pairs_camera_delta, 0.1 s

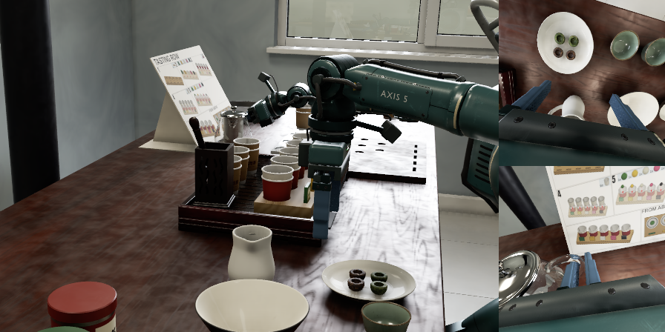R -49 -126 1849, -89 33 32, 24 -27 93, 12. L 116 75 969, -2 96 27, -26 26 -93, 110. Base. Camera 476, 2 -96 -27

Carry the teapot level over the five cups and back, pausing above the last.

R: position x=+0 y=+16 z=+3 rotation rx=-0.6 ry=-0.1 rz=+0.0 grip=-12 | L: position x=+0 y=+0 z=+0 | base forward=+0 left=+0 turn_left=+0.0
